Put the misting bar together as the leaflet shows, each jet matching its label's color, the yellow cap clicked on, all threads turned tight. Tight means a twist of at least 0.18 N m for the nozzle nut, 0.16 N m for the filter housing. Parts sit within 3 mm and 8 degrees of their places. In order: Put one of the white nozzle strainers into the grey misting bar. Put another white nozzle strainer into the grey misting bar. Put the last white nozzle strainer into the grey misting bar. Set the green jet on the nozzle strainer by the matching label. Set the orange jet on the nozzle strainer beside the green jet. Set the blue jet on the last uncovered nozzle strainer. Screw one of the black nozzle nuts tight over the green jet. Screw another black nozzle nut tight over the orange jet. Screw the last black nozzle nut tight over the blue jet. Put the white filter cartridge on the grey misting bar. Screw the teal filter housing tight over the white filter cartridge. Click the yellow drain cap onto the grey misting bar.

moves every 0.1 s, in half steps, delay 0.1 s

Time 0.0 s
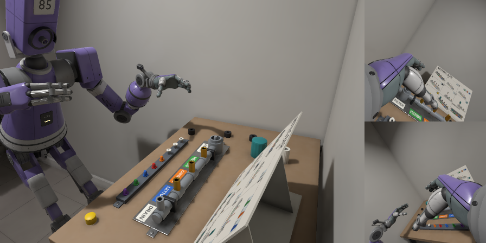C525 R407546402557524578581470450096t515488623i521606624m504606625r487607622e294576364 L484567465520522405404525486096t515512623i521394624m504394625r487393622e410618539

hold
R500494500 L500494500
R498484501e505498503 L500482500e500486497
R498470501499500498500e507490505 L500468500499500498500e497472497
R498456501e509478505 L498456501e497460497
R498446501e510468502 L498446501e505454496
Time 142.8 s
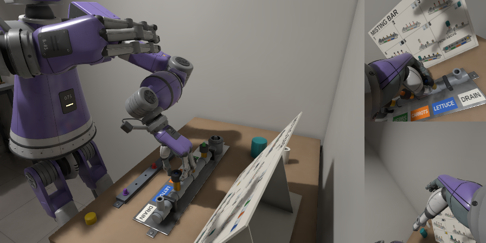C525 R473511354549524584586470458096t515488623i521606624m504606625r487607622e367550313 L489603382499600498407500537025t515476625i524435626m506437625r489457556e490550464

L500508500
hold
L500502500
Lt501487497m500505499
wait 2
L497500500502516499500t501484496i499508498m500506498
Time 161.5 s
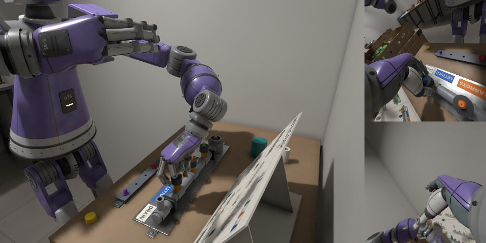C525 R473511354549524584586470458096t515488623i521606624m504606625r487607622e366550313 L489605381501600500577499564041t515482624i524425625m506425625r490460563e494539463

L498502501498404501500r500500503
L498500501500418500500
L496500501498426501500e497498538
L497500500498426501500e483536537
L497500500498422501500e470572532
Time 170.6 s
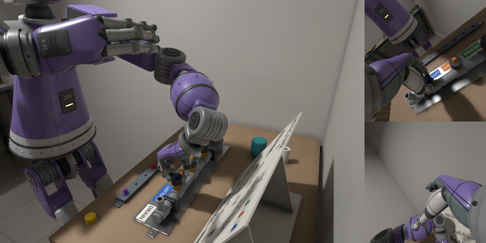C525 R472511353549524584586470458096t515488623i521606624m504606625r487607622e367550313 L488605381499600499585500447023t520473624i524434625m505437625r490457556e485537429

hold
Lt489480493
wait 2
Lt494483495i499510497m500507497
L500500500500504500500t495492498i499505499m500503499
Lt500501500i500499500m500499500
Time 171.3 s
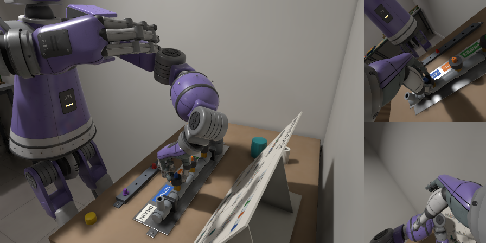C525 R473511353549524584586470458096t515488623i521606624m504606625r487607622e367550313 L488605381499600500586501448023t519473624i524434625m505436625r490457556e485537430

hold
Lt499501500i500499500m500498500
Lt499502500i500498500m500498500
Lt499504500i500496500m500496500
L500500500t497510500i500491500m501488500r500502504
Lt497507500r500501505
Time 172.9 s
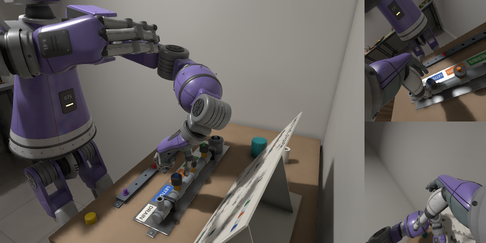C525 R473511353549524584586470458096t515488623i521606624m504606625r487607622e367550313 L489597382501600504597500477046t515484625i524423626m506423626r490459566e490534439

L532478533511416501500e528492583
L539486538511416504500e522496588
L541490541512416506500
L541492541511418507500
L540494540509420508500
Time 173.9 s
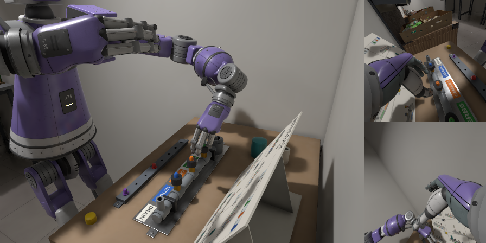C525 R473511353549524584586470458096t515488623i521606624m504606625r487607622e366550313 L509591402474596506526501597045t515484625i524423626m506423626r490459566e494530485

L543500540500418513500e478488580
L546498540497418513500e474484575
L544502539494418512500e473484565
L544502539493418511500
L544502539493418511500
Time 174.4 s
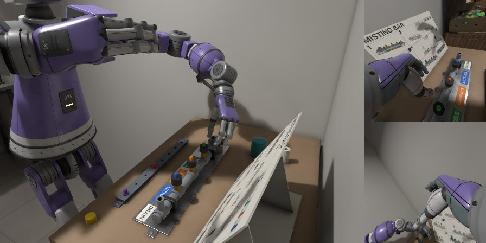C525 R473511354549524584586470458096t515488623i521606624m504606625r487607622e366550313 L521591412467592481452501587045t515484625i524423626m506423626r490459566e488526504

L539504535492424509500
L534504529491432508500
L531504526491434508500e480514526
L533506525491432505500e476538525
L537506527491432502500e478544518
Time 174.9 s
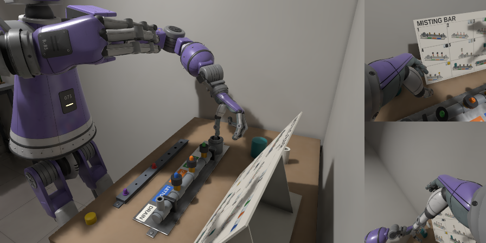C525 R473511353549524584586470458096t515488623i521606624m504606625r487607622e367550313 L531592419481588456408500539045t515484625i524424626m506423626r490459566e482528513

L541504528488424502500
L544506529487418500500
L546508525486416496500
L546510522488418494500
L545512520489428496500
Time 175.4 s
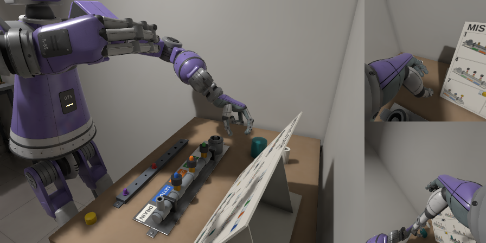C525 R473511354549524584586470458096t515488623i521606624m504606625r487607622e367550313 L544593426518582445405500469045t515484625i524424626m506423626r490459566e481539510

L545512517492442496500
L549514516497466497500e514516463
L553516514500488497500e512502477
L553516514500498500500
L550520514
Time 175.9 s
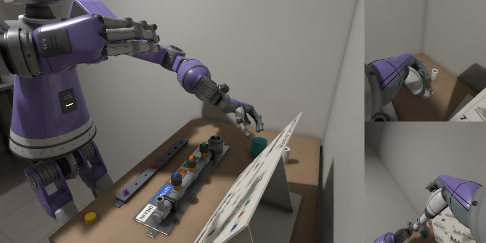C525 R473511353549524584586470458096t515488623i521606624m504606625r487607622e367550313 L558597431538579451421500438045t515484625i524424626m506423626r490459566e484543502

L549514509
L545520507
L541522506
L535520505
L528518506
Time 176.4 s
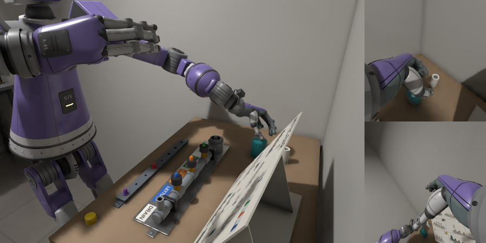C525 R473511353549524584586470458096t515488623i521606624m504606625r487607622e367550313 L570602433538579451421500439045t515484625i524424626m506423626r490459566e485546496

L523518507
L518516506
L514514504
L509510505
L507508505
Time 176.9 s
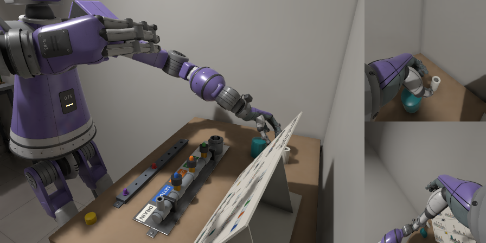C525 R473511354549524584586470458096t515488623i521606624m504606625r487607622e367550313 L575606434538579451421500439045t515484625i524424626m506423626r490459566e486547493

hold
hold
hold
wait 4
L512508490
L526518481
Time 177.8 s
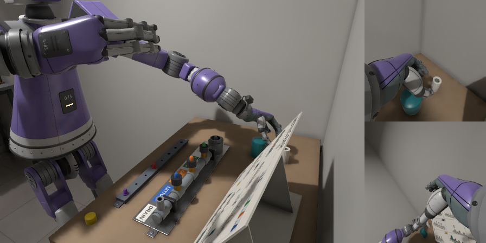C525 R473511354549524584586470458096t515488623i521606624m504606625r487607622e367550313 L576607435538579451421500438045t515484625i524424626m506423626r490459566e486548491

L531526475
L528528474t500497500i500504500m500503500
L521524478t500495500i500506500m500506500
L513516484t500495500i500506500
L505508493t500495500i500506500m500506500
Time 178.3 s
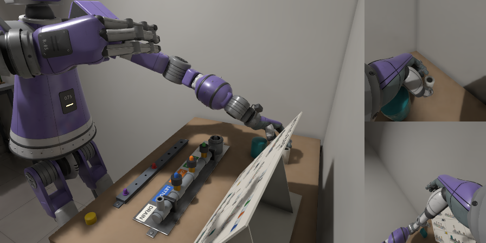C525 R473511353549524584586470458096t515488623i521606624m504606625r487607622e367550313 L583614428538579451421500439038t515481625i524428626m506427626r490459566e488551478

Lt500495500i500506500m500506500
Lt500496500i500506500m500506500
Lt500495500i500506500m500506500
Lt500498500m500506500
Lt500500499i500501500m500506500
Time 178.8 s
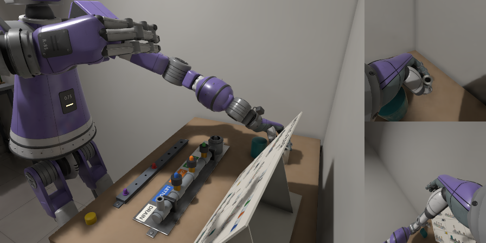C525 R473511354549524584586470458096t515488623i521606624m504606625r487607622e367550313 L583614428538579451421500438025t515476625i524435626m506436626r490459566e488551477

Lt500494499i499504499m500502499
Lt500488497i499505498m500502498r500500498
L502498499t501484497i499507498m500503498r500500497
L502480499m500504498
L500456500t502487497m500505498r500500497e508476522
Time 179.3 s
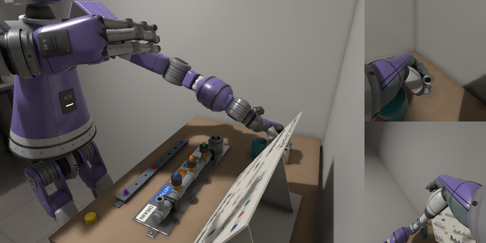C525 R473511354549524584586470458096t515488623i521606624m504606625r487607622e367550313 L583614428538579451421500438023t515475624i524436626m506436626r490459564e488551478

L496432498r500500497e511464535
L486416499e508462545
L460420504r500500497e498468564
L435428515e486470578
L414454524e476476584
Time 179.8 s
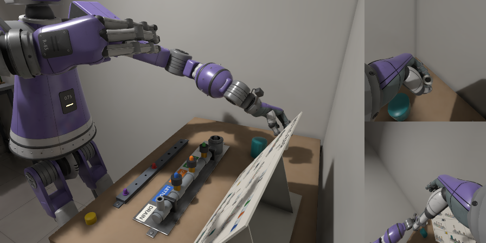C525 R473511353549524584586470458096t515488623i521606624m504606625r487607622e367550313 L577595428538579452421500438023t515474624i524436626m506436626r490459559e488542493

L406474530r500499498e469482579
L400492535e465484577
L399498538e463480572
L398504539r500499499e462478567
L401504540
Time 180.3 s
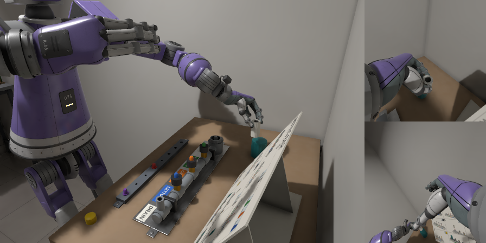C525 R473511354549524584586470458096t515488623i521606624m504606625r487607622e366550313 L552590438538579451421500438023t515474624i524436626m506436626r490458557e479537513

L404512537
L411512536
L424516531
L439518526
L460518517
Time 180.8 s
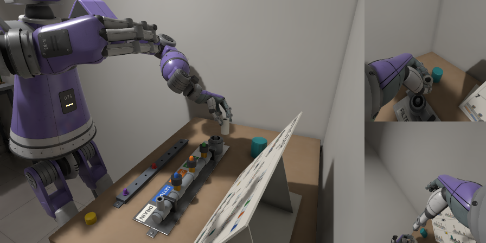C525 R472511354549524584586470458096t515488623i521606624m504606625r487607622e367550313 L528593447538579451421500438023t515474624i524436626m506436626r490458556e471532524

L478516510
L490510503
hold
hold
hold
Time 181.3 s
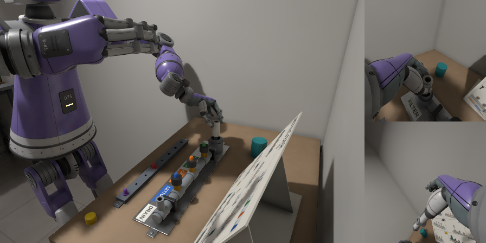C525 R473511354549524584586470458096t515488623i521606624m504606625r487607622e367550313 L524595449538579451421500438023t515474624i524436626m506436626r490458556e470532525

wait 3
L500502500
L499506498
L497508500
L498510501
L500512500
L500512500
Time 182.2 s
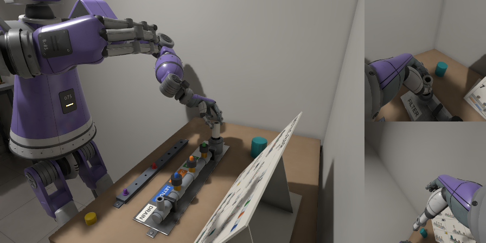C525 R473511354549524584586470458096t515488623i521606624m504606625r487607622e367550313 L524597449538579451421500438023t515474624i524436626m506436626r490458556e470533524

L500512500
L500512500
L500512500
L500510500
L500508500
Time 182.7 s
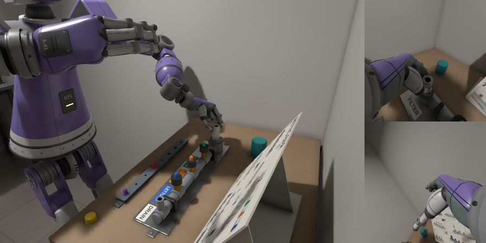C525 R473511354549524584586470458096t515488623i521606624m504606625r487607622e367550313 L524600449538579451421500438023t515474624i524436626m506436626r490458556e470535524

L500508500
hold
hold
Lt502491498i499506498
L501502502502502499500t501497499i500502499m500502499
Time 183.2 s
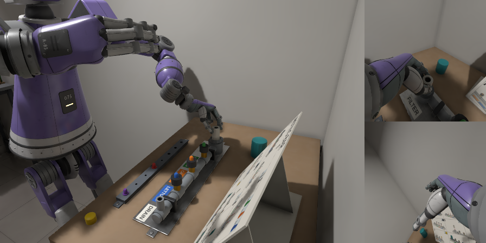C525 R473511354549524584586470458096t515488623i521606624m504606625r487607622e367550313 L524602449538579451421500438023t515474624i524436626m506436626r490458556e470535523

Lt500501500i500499500m500499500
L500500500t499501500i500498500m500498500
Lt499501500i500498500m500497500
Lt499502500i500498500m500497500
L500500500t500505500i500493500m500493500r500501501
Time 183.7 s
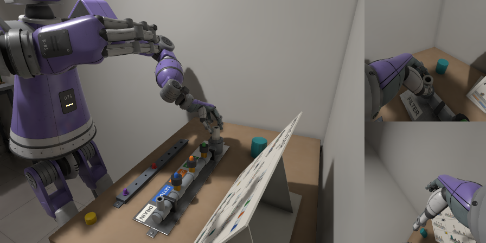C525 R473511354549524584586470458096t515488623i521606624m504606625r487607622e367550313 L524602449538579451421501439028t515477624i524434626m507434625r490458556e470535523

Lt500509500i499489500m500489500r500501505
Lt500506500r500501505
Lt500502500m500495500r500501506
L500498500t500499500i500500499m500499500r500501505
L500484500503500503500t500504500i500496500m500495500
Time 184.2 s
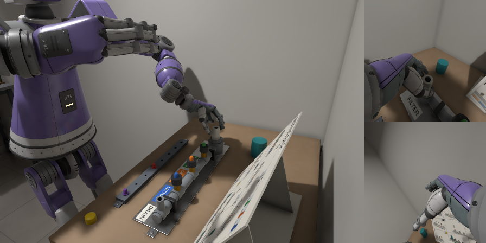C525 R473511354549524584586470458096t515488623i521606624m504606625r487607622e367550313 L524602449538579451421501439046t515484624i524423626m507423625r490459563e470535523

L504464499508498506500t500510500i500490500m500490500
L529458492514492511500t500513500i500487500m500487500r500500501e523492481
L563462482522490518500e543506455
L589476476527488524500e555518432
L599490473529488526500e561522414
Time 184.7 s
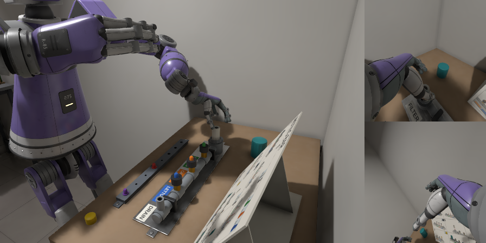C525 R472511354549524584586470458096t515488623i521606624m504606625r487607622e366550313 L533594447531588464424501435071t515496625i524410625m507410625r490460566e478535515

L599500473526488525500
L595508474526488525500
L583514479526488525500
L567522481526488525500
L542524489522490521500
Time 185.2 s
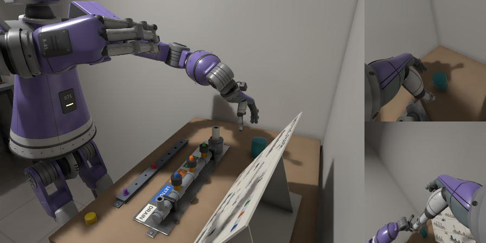C525 R473511354549524584586470458096t515488623i521606624m504606625r487607622e366550313 L556596442510599489432499427072t515497625i524410625m507409625r490460566e491539486

L523522494517492515500
L510516500509496508500
L501508502504498502500
hold
hold
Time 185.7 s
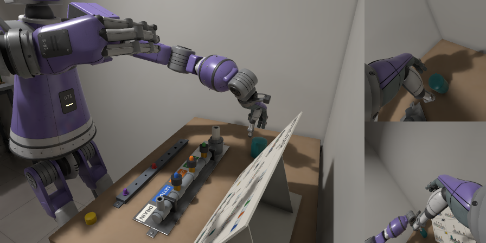C525 R473511354549524584586470458096t515488623i521606624m504606625r487607622e366550313 L560599441500600500436500423072t515497625i524410625m507409625r490460566e493540476

hold
hold
hold
L510516500
L517534499
L517546496
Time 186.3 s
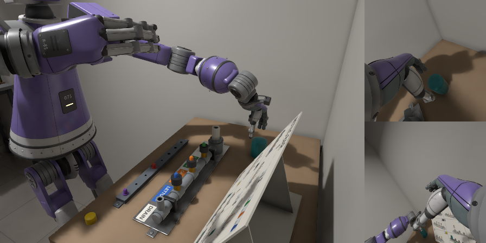C525 R473511354549524584586470458096t515488623i521606624m504606625r487607622e366550313 L562603441500600500436500423072t515497625i524410625m507409625r490460566e493541474

L516546497500500500500t500497500i500503500m500503500
L510538497t500495500i500505500m500505500
L505526496i500505500
L502514499t500496500i500505500m500505500
Lt500496500i500505500m500505500
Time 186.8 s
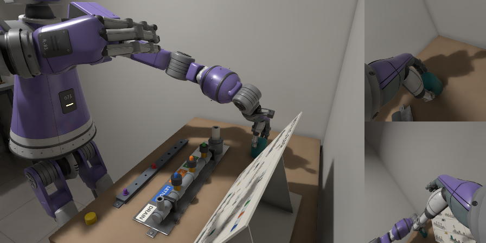C525 R473511354549524584586470458096t515488623i521606624m504606625r487607622e366550313 L565612440500600500436500423062t515492625i524415625m507415625r490460566e492545468

Lt500496500i500505500m500505500
Lt500496500i500505500m500505500
Lt500496500i500505500m500505500
Lt500496500i500505500m500505500
Lt500501500i500499500m500502500
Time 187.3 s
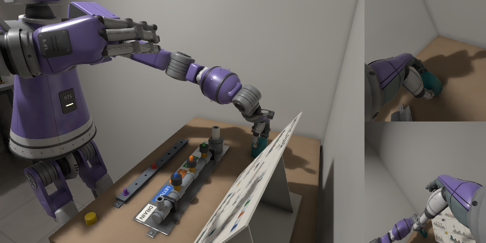C525 R473511354549524584586470458096t515488623i521606624m504606625r487607622e366550313 L565612440500600500436500423053t515489625i524421625m507422626r490460566e492545468

Lt500496500i500501500
L500496500t500491499i500503500m500503499r500500498
L500480500500504500500t500487498i499506499m500505498r500500497
L498458501500508500500t500488499e508476529
L493434501500510500500t501488499i499508499m500507499r500500497
L487418503500512500500i500507499r500500497
L477406503498514501500
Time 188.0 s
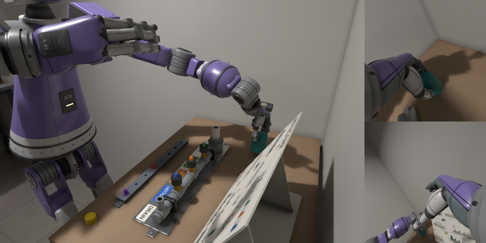C525 R473511354549524584586470458096t515488623i521606624m504606625r487607622e367550313 L563601440500600500431500427050t515487624i523422625m507422625r490460562e493539477

L464408506500514503500t501487499r500500497
L449416510501512502500
L436424513500512500500e490468567
L420440516498514501500r500499498e484472569
L411456518500514503500e479482563
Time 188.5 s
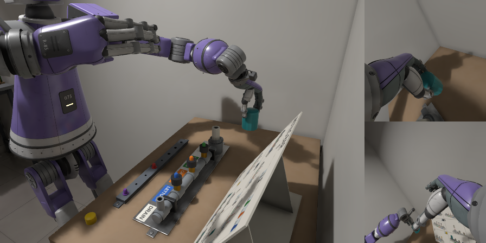C525 R473511353549524584586470458096t515488623i521606624m504606625r487607622e367550313 L551579443501600500423501436050t515487624i524423625m507423626r490460558e491531494

L404480519501514502500e475490561
L404504519501514502500r500499499e473496556
L420536516500512503500
L442556511500512503500
L468566505500514503500r500499499
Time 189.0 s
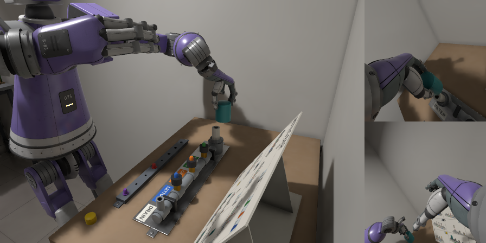C525 R472511354549524584586470458096t515488623i521606624m504606625r487607622e366550313 L527579448501600500415500447050t515487624i524423625m507423626r490458556e485531508

L490560500500514503500
L500546500500510500500
L500528500500508500500
L498514501
L500504500
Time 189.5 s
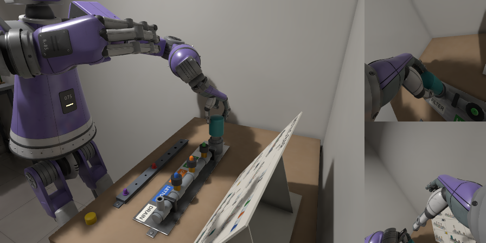C525 R473511354549524584586470458096t515488623i521606624m504606625r487607622e367550313 L525592448500600500410500456050t515487624i524423625m507423626r490457556e483534509

hold
hold
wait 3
L500502500
L498504501
L498508501
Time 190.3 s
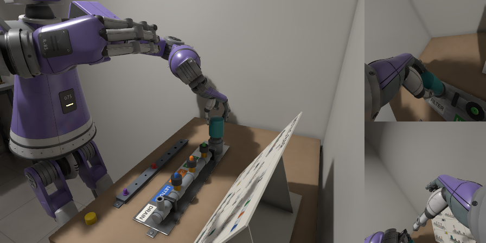C525 R473511354549524584586470458096t515488623i521606624m504606625r487607622e367550313 L525592448500600500410500456050t515487624i524423625m507423626r490457556e483534509

L498510501
L500510500
L500510500
L500512500
L500512500
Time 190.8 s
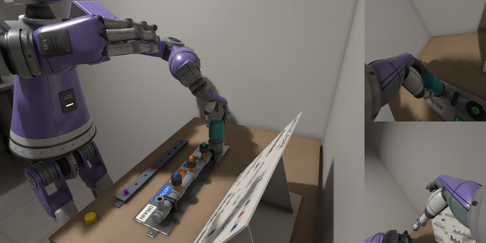C525 R473511354549524584586470458096t515488623i521606624m504606625r487607622e367550313 L525595448500600500410500456050t515487624i524423625m507423626r490457556e482535509

L500510500
L500506500
L501504502
hold
hold
L499504498500516500500t502484498i499506500m499506498
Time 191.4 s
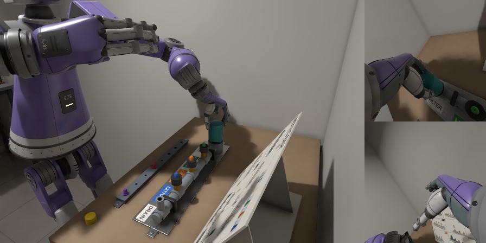C525 R472511353549524584586470458096t515488623i521606624m504606625r487607622e366550313 L525597448500600500410500456050t515488625i524423625m507423625r490457556e482536509

L497502497500536500500t502483498
L499504498500566500500i499507499
L499504498500592500500t501484498m500507498
L497504500500606500500
L497504500498608501500t500484498
